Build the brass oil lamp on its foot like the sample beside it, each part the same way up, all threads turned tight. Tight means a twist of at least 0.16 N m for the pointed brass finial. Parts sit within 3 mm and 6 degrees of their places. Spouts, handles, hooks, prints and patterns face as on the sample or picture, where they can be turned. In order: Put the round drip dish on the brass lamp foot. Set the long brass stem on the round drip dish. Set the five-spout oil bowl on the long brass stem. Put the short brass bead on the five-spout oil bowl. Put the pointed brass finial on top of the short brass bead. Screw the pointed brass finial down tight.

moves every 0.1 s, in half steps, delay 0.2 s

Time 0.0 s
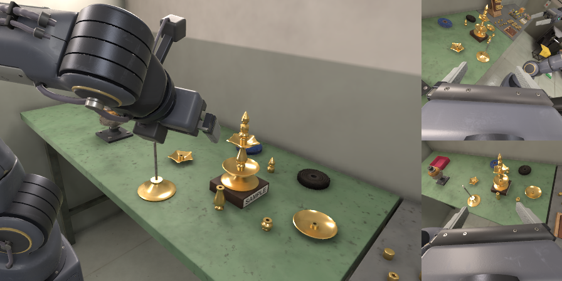C525 R493549361521561577594508468110e406509335 L400551454581547465478470407110e306511413

hold
R498494499 L498494499
R498480499e500482500 L498480499e500482500
R500464500e500464500 L500464500e500464500
R500452500e500456500 L500452500e500456500
R500448500e500458500 L500448500e498458499
R498452499e500458500 L498452499e498458499
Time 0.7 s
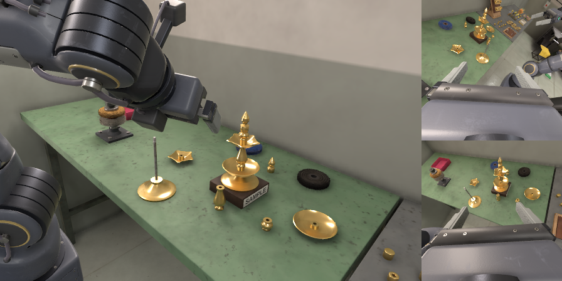C525 R493544361521561577594508468110e406505335 L400546454581546465478470407110e306507413

R498460499e500458500 L498458499e500458500
R500464500e500458500 L500464500e500458500
R500474500e500462500 L500476500e502462501
hold
hold
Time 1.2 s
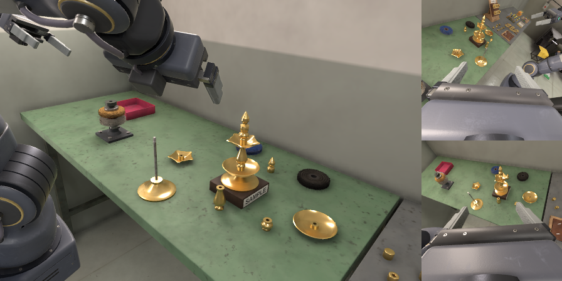C525 R493532361521561577594508468110e406494335 L400534454581547465478470407110e306496413

hold
hold
hold
B500500498
B501500491
B503500479
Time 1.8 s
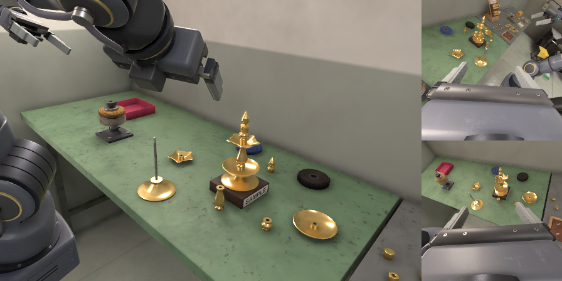C525 R493532361521561577594508468110e406492335 L400534454581547465478470407110e306493413

B506501467
B508501455
B509501445
B510500436
B511500431
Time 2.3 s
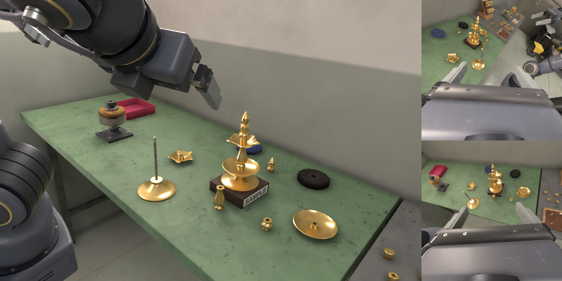C525 R493531349529561574590508457110e404492334 L411534453577546456468470410110e311493421

B512500425
B513501423
B513501422
B512501425
B511500428
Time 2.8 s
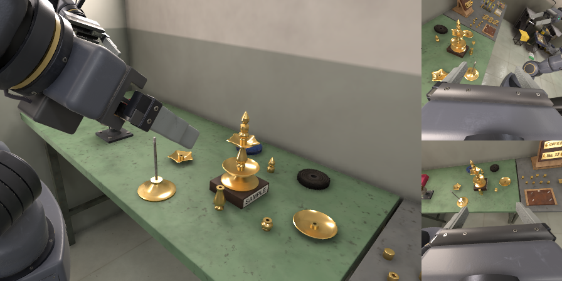C525 R488531322548561563575508435110e397492332 L436534444562547437445470423110e331493440

B511500433
B510501442
B508501450
B506501460
B504500472
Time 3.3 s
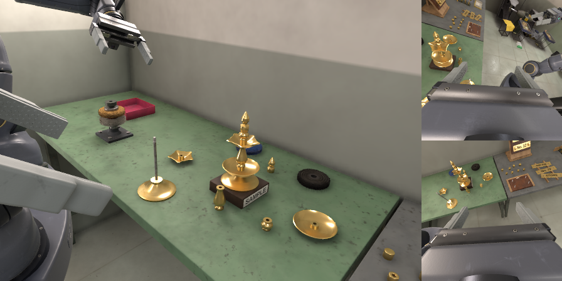C525 R476532300562561549557508418110e391492332 L457534431545547424427469439110e355493453

B503500485
hold
hold
L498498500
hold
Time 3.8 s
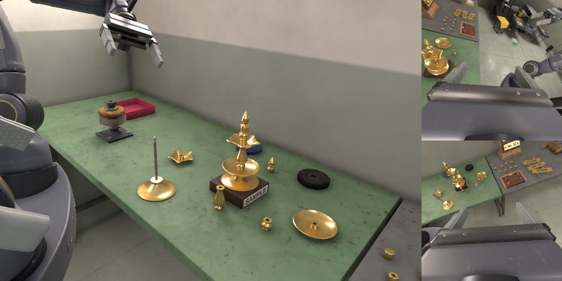C525 R472531294566561545551508414110e389492332 L462534426539547421423469444110e364493456

hold
hold
R515512515498498502460 L505520512504500502460
R532526532496496502460 L511544527510498504460
R551540550494494504460 L520568543514496505460
R561546561494494504500 L525582551518496505460
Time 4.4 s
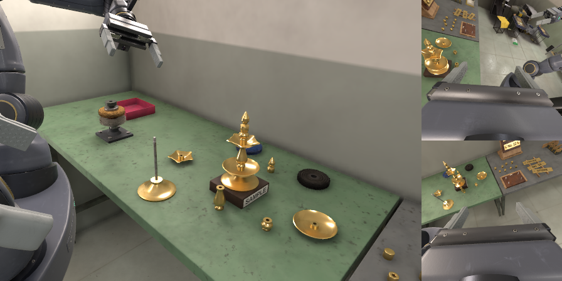C525 R473532295565561545551508415110e389492332 L462535427539548421423470444110e364493456

R565550567494492504460 L527590557520498507460
R565550567492492504460 L527590557520498507460
R567550565492492504463 L527588557522496507468
R565548565492492504500 L525586557522496507500
R565550565494492504500 L525586559522496507500
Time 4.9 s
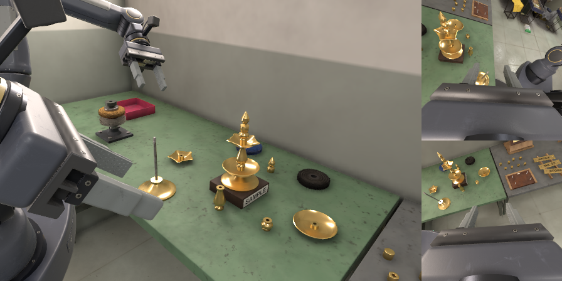C525 R489545311559567545557506418057e392491329 L469557441538562431426475437049e377493459

R565550567494492504500 L525586557522496507500
R567548567492492504500 L523588557522496507500
R565546565492494504500 L523586555522496507500
R567546565494494504500 L523588555522494507500
R567546565494492504500 L521588555522494507500
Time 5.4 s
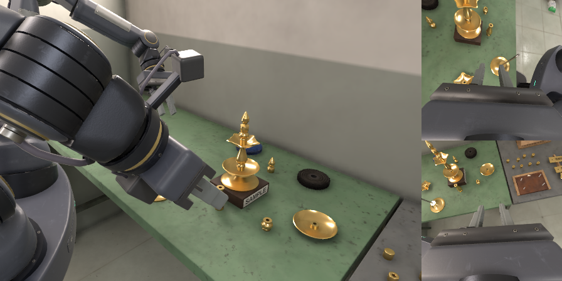C525 R507559329552573545563503422034e405490319 L476581456535577446430484431031e393496462

R567548565492492504500 L521590551522496507500
R567548565492492504500 L518590549522496507500
R567548565494492504500 L514584541520496507500
R565548565494492504500 L510574532518496505500
R565550567492492504500 L505558520516498503500
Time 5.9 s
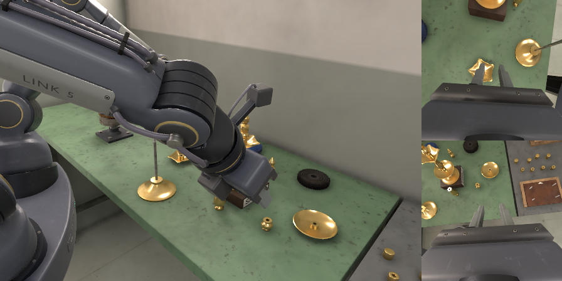C525 R526572347545578543568502427034e429494306 L482605470531588464433494426031e410503466

R567550567492494504500 L500540510510498504500
R563548563492494504500 L498518504
R563550561492492504500 L498504500502500500500
R563552561494492504500e592556542
R563554561494494504500e586562546
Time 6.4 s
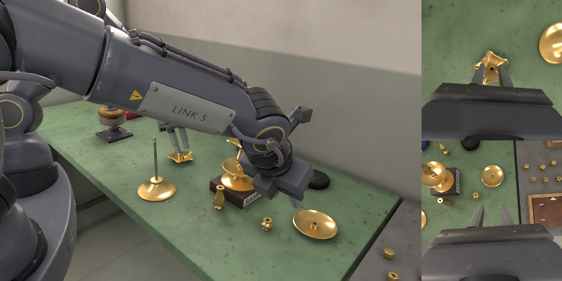C525 R544586365538583541573501432034e458505308 L484619475528593475435499424031e418508467

R561556561492492504500
R561558561492492504500
R559560557494492504500
R555562553494494504500
R548562546494494504500
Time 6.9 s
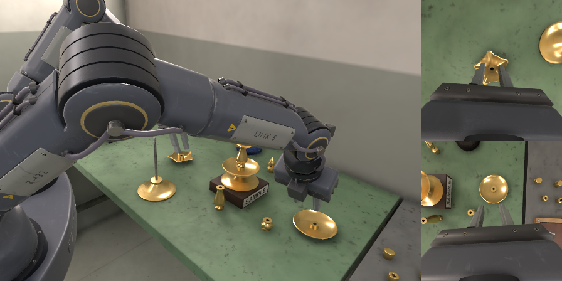C525 R562601382530587538578500438034e481522322 L484619475528593475435500424031e418507466

R538558538494494502500
R523546523496496500500
R511536513498498500500
R504518504
hold
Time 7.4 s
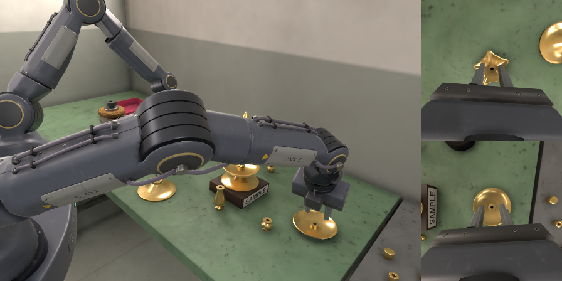C525 R574617394524590535582500443034e493542337 L484619475528593475435500424031e418507466

R498498498500500500500
R498498498
hold
hold
hold
R496498498
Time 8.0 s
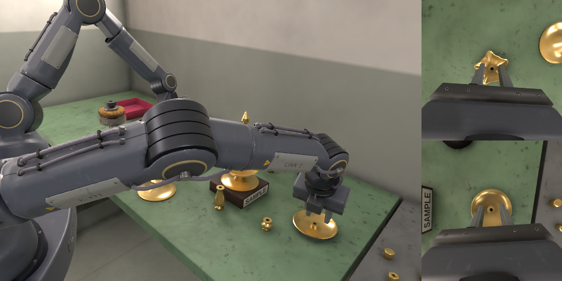C525 R574620394524591535582500443034e494544339 L484619475528593475435500424031e418507466

hold
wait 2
R496514500
R494528500
R494530500
R496518500
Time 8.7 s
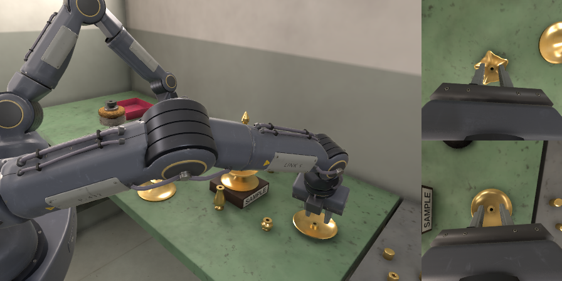C525 R574621394524591535582500443034e494544338 L484619475528593475435500424031e418507466

R496506500
hold
hold
hold
R498498500500500500466
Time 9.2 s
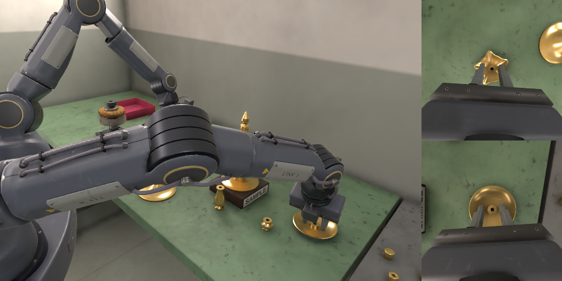C525 R573626394524591535582500443034e494546338 L484619475528593475435500424031e418507466

hold
hold
hold
R498498498
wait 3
R488476499500494500500
R474454497500488500500e491472478
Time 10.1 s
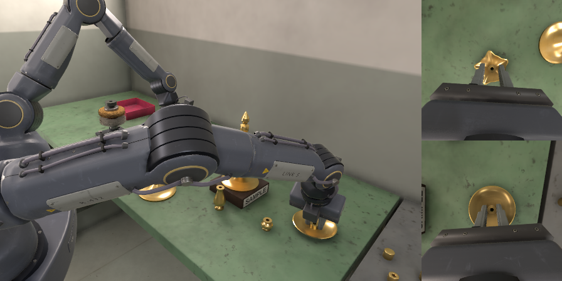C525 R573626394524591535582500443020e494546338 L484619475528593475435500424031e418507466

R454430498500482498500
R432420497500478498500 L496498498
R418418498500478500500
R414426500500478502500
R412432504500476500500
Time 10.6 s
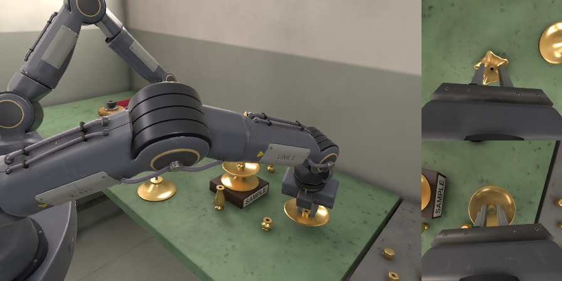C525 R564614394520591537588499453020e490535332 L484619475528593475435500424031e418507466

R412432508502476500500
R411434512502478500500e459454472 L498498500
R407438517500478502500e459458476
R405442519500478502500e459460482
R405444523500478500500e459462488
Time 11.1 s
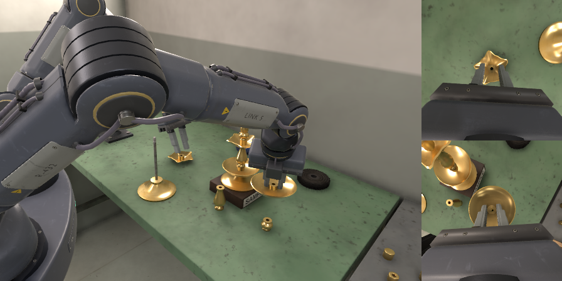C525 R542596396512591541596500473020e478518323 L484619475528593475435500424031e418507466

R405448527500478500500
R405450533500478500500
R406454537500480500500
R404456539500480500500
R406462543502480500500
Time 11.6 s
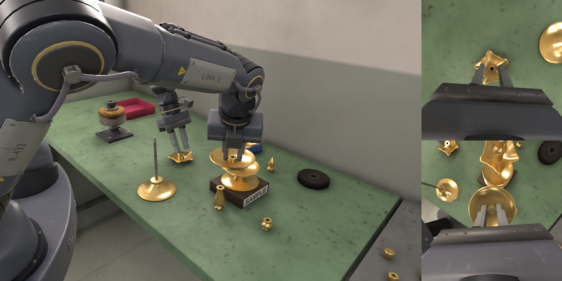C525 R517583402503591542600500492020e466508320 L484619475528593475435500424031e418507466

R406468547502480502500
R408474551500480502500
R406480553500480500500e497494520
R407488557500480500500
R411498556500482500500
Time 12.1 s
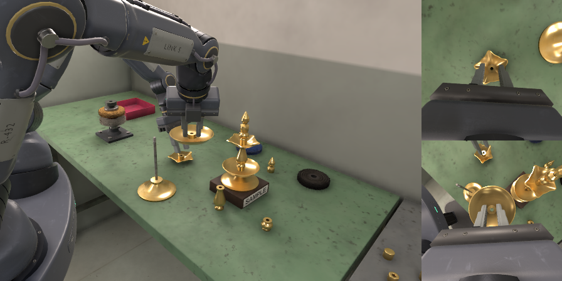C525 R492574414495591542599500511020e459502322 L484619475528593475435500424031e418507466

R422512552502484500500
R438526541502486500500
R461530524500488500500
R481528511500492500500
R492516502
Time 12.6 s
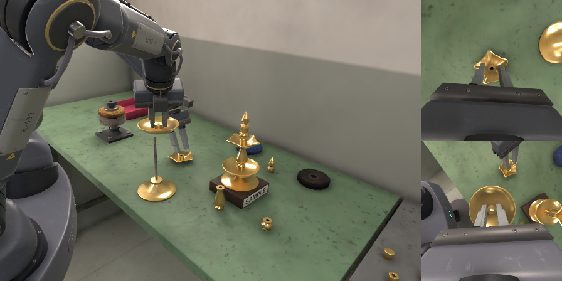C525 R471576428489591541596500526020e460502331 L483619475528593475435500424031e418507466

hold
hold
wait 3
R500496496
hold
R500498498
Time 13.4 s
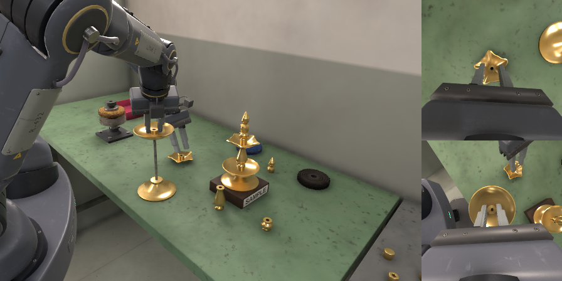C525 R469581430488591540595500530020e462503333 L483619475528593475435500424031e418507466

hold
hold
hold
R498500496
R498504496
R498508496
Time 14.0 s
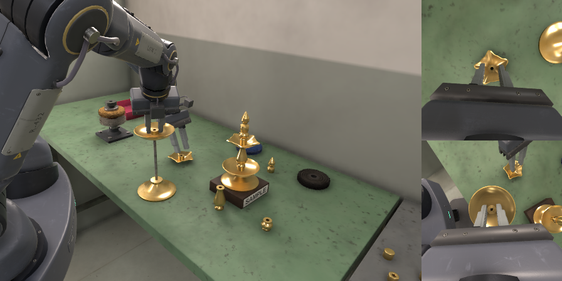C525 R469581430488591540595500530020e462503333 L484619475528593475435500424031e418507466

R498510498
R498508498
hold
hold
R500498498
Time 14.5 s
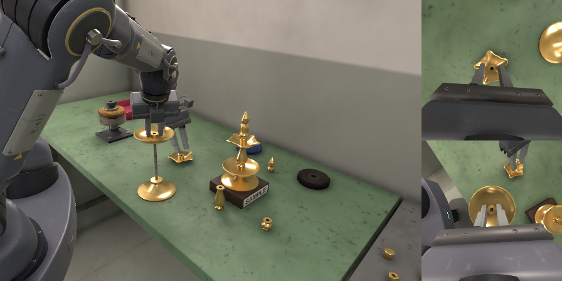C525 R469584430488591540595500530020e463503334 L484619475528593475435500424031e418507466

R500512498
R500530498e520514507
R498550498
R498572496
R498602496
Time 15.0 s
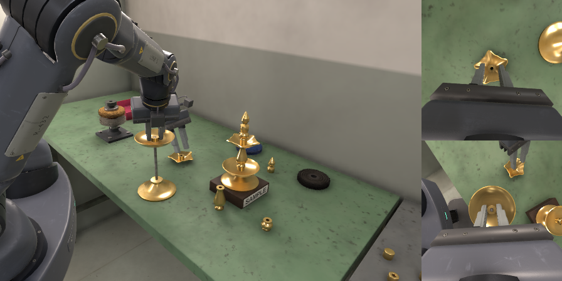C525 R469586430488590541595499530020e464504334 L483619475528593475435500424031e418507466

R498594504
R496566500
R496564496
R498552496
R498538496
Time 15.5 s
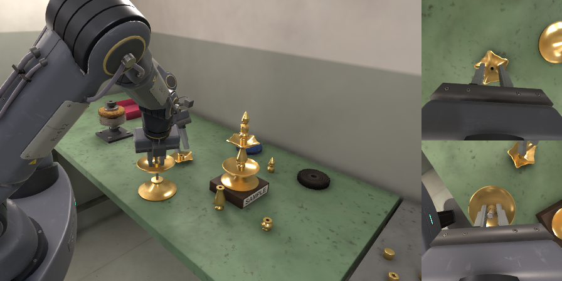C525 R469608430488591540595500530020e471510341 L483619476528593475435500424031e418507467

R498520498
R498512498
hold
hold
hold
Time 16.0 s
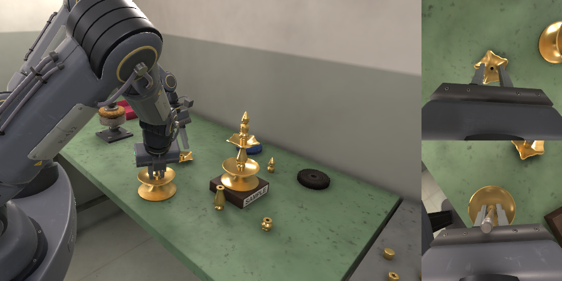C525 R469616430488591540595500530020e473513346 L483619475528593475435500424031e418507467

R500498498
R500502498e510512498
R500504496e510512498
R498496496e498498504
Re494494506
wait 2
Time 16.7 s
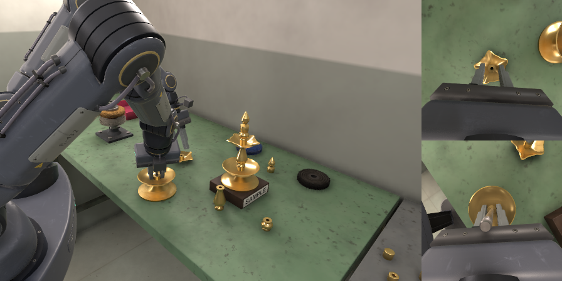C525 R469616430488591540595500530020e474514345 L484619475528593475435500424031e418507467

hold
hold
R500498498500500500514
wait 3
R498500498
hold
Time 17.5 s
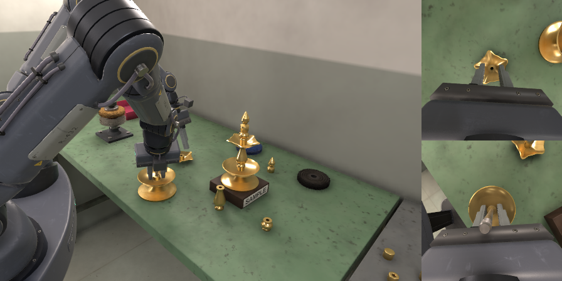C525 R469616430488591540595500530031e474513346 L483619475528593475435500424031e418507467

hold
hold
R504478492502504500512
R511458481502510500500
R528446465500518500500
R546446452500522500500
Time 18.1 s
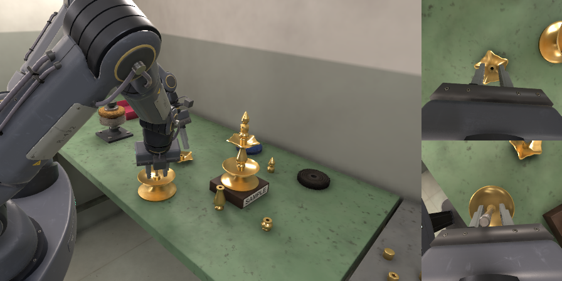C525 R470614429489591541596500528034e473512345 L484619476528593475435500424031e418507467

R566450451502526500500
R578460458502526500500
R589470468500528500500
R593480473500528500500
R593492477502528500500e513514489
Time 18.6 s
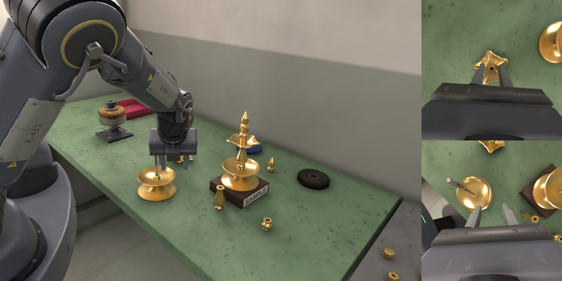C525 R486601418498590543600500506046e466506331 L483619475528593475435500424031e418507467

R593502479502530500500e520518497
R581516480500528500500e522518505
R563526481500524500500
R541532486500520498500
R520528493502514498500
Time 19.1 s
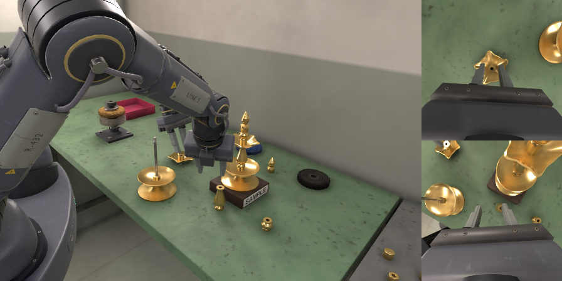C525 R509602412508590543598500480046e469509329 L484619475528593475435500424031e418507467

R504516498
R500504496500502500500
hold
R498498500
hold
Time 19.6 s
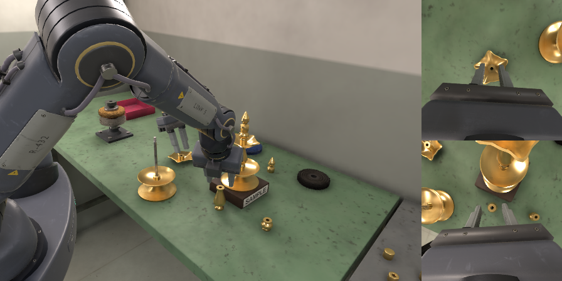C525 R514607411512590542596500472046e472511330 L483619475528593475435500424031e418507467

hold
hold
R496498500
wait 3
R500514498
R500532498
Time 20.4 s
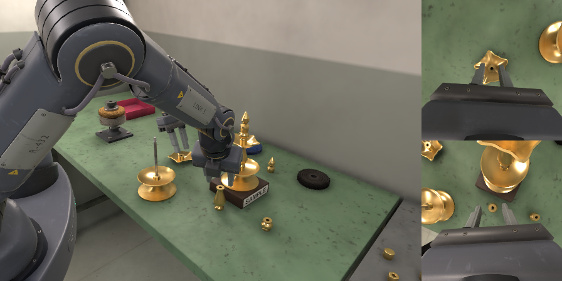C525 R514607411512590542596500472046e472510331 L484619475528593475435500424031e418507467

R498550498500502500500
R498560498
R498554498e519520525
R498542498
R498524500
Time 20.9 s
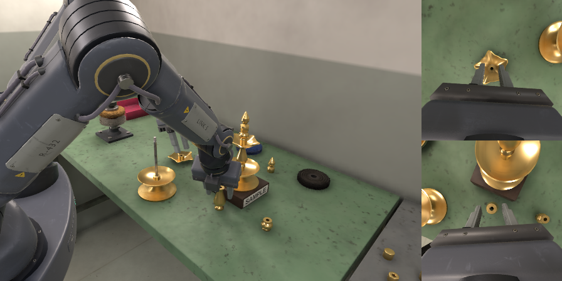C525 R514619411512590542596500471046e475514334 L484619475528593475435500424031e418507467

R498514498
R500506498
hold
hold
hold
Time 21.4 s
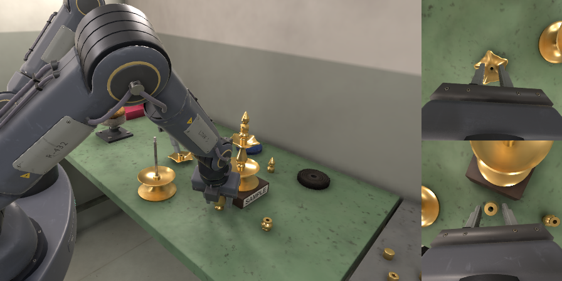C525 R514624411513590542596500471046e478517337 L483619475528593475435500424031e418507467

R498498500500500500460
R498498500500500500460
R498498500500500500460
R498498498
hold
R498498498500500500467
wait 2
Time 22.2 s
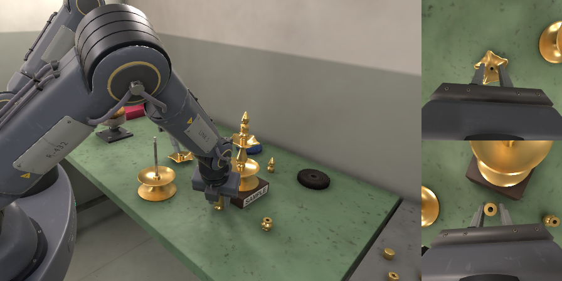C525 R514624411512590542596500471032e478517337 L484619475528593475435500424031e418507467

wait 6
R492474500500492498500
R484448503500486498500
R472422509500480500500
R459408514500476500500
R449404519502474500500
R445406521502472500500e473478475
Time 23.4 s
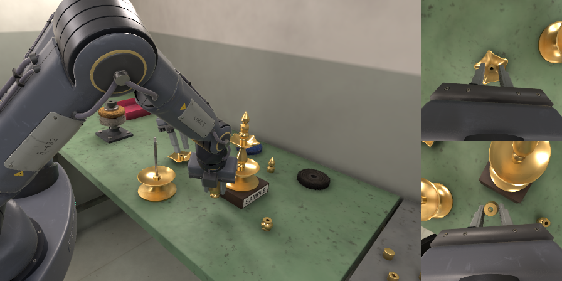C525 R509612412508590543598500482032e474513333 L484619475528593475435500424031e418507467

R445408523500472500500e475480479
R443408523500474500500
R435414525500476500500
R429418528500476500500
R421430532500476502500
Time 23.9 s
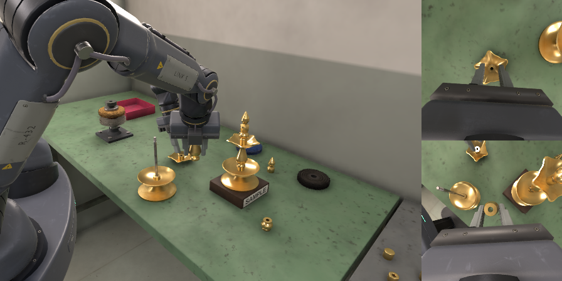C525 R495588418497590544600500507032e465505327 L484619475528593475435500424031e418507467

R417446532500476500500
R419474532502478500500
R429500528502482500500
R449518519500486502500
R472524507500492500500e517510511
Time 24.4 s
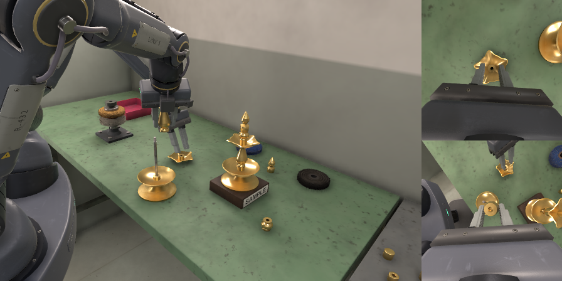C525 R474575427488590542596500528032e459501329 L483619475528593475435500424031e418507467

R488516501500496500500e514510503
R496504498e506504502
hold
hold
hold
R500500500
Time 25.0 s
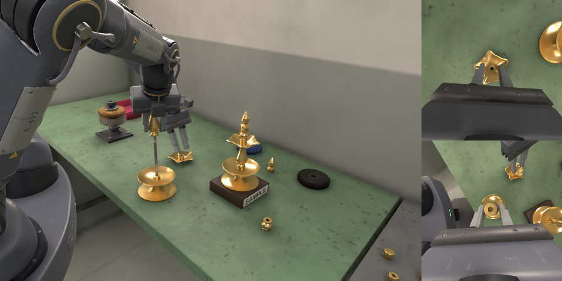C525 R469579429485590541594500533032e461502332 L483619475528593475435500424031e418507467

R500504500
R500508500
R498510498
R498508498
R498506498
hold
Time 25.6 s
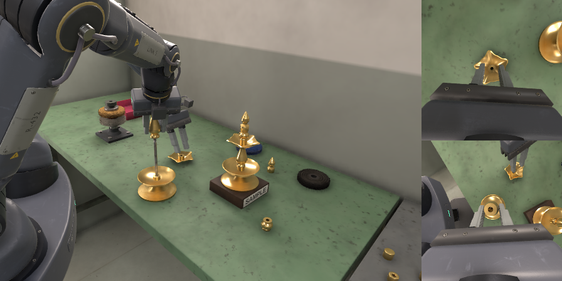C525 R469581429486590541594500533032e462502332 L484619475528593475435500424031e418507467

hold
R498500498 L498500498
R498516498 L496508498
R498536498 L496518498
R500558498 L496522498
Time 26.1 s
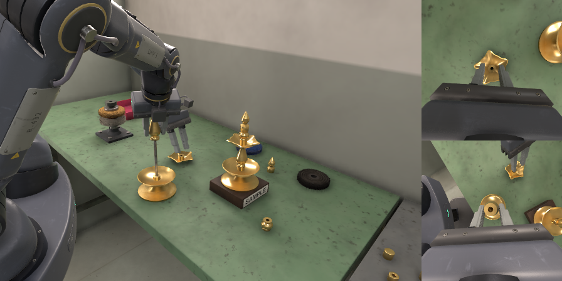C525 R469582429486590541594500533032e462502333 L483619475528593475435500424031e418507467

R500574498 L496520498
R498582498 L498516500
R498580498 L498510498
R498562498e529526521 L500504498
R498546496
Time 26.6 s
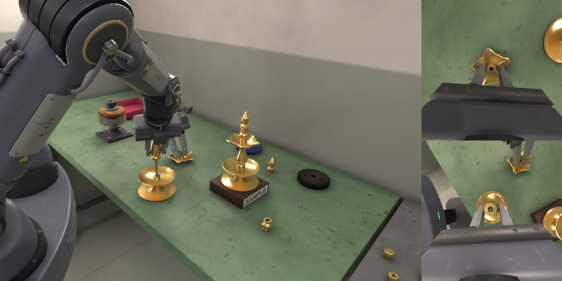C525 R469599429485590541594500533032e467507338 L483625475528593475435500424031e421510468

R498528496
R498514498
hold
hold
hold
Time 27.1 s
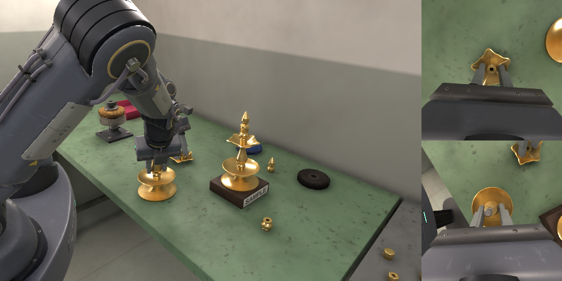C525 R469611429485590541594500533032e472511342 L483625475528593475435500424031e421510469

R500500498500500500510 L498498498500500500469
R500500498500500500508
hold
hold
hold
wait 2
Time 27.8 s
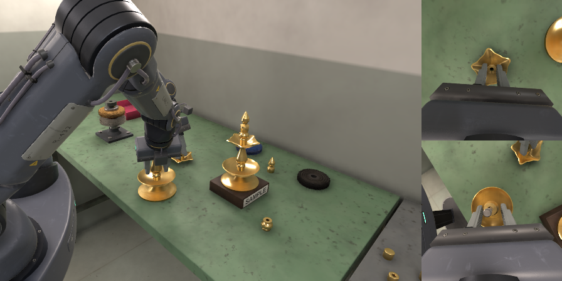C525 R469611429485590541594500533040e472511342 L483625475528593475435500424021e421510469

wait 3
R505488480500502500500 L498474492
R512478459500504500500 L495448482
R525478435500506500500 L492422466
R538486418500508500500 L488408455
R552492413500510500500 L487400445
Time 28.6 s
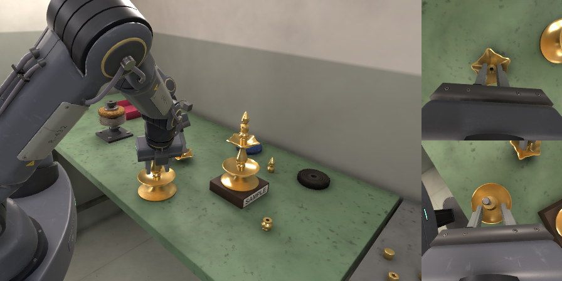C525 R471609425486590542595500532040e471509338 L483620474528593475435500424020e418507466

R560494419498512500500e491502434 L485404443
R571494428498514500500e493508446 L485406443
R579494442498514500500e498508462 L483410441
R588490458498516500500e507512480 L481412435
R595490471498520500500e516514491 L478418429
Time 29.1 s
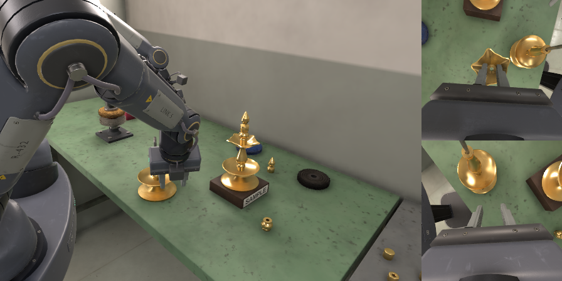C525 R486607404490590542598500522040e467508320 L479595460529593476435500424020e402495455

R601492483496522498500e522520505 L474432419
R602494491496522498500 L472450411
R604498497498524498500 L470478413
R604504497498526500500 L472504423500502500500
R600514493496528500500 L482522451
